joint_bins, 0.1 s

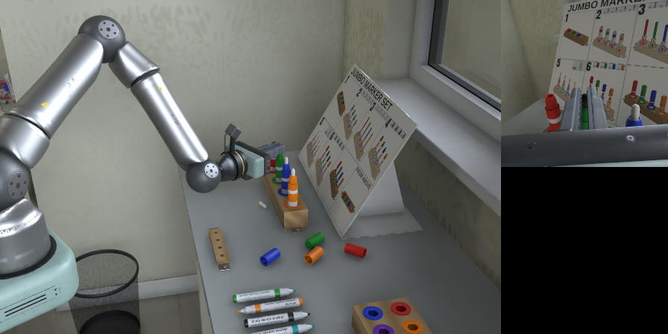R joints -28 59 -45 122 -2 -80 -142, 668 -68 137, 100 3 -4, 3 -100 0, 6. Torso joints 459. Base. Camera -209 -1051 763, 56 69 -46, 77 -64 -2

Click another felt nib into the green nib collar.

128 128 128 128 127 128 128 54 128 128 128 128
